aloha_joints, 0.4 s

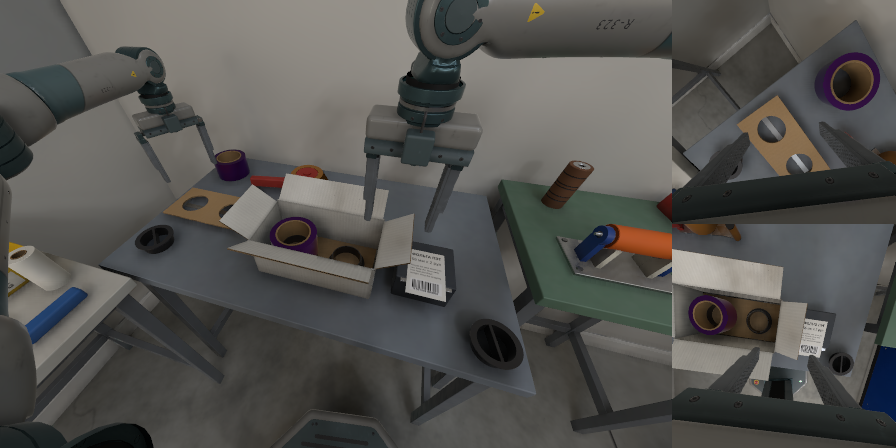R joints 119 26 -91 118 -62 89 -79, 444 -61 228, 0 0 -100, -17 -99 0, 88. L joints 105 47 -106 57 -78 92 -119, 717 510 116, -1 -2 -100, 79 -61 0, 128. Torso joints 554. Base. Camera 137 11 503, 71 8 -70, 11 -99 0
[1.836, 0.820, -1.851, 0.993, -1.360, 1.603, -2.076, 1.00, 2.076, 0.458, -1.581, 2.067, -1.075, 1.545, -1.373, 0.69, 0.554, 0.000, 0.000, 0.000]

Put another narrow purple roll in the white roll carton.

[1.815, 0.793, -1.850, 0.890, -1.379, 1.590, -2.143, 1.00, 2.076, 0.458, -1.581, 2.067, -1.074, 1.545, -1.373, 0.69, 0.554, 0.000, 0.000, 0.000]
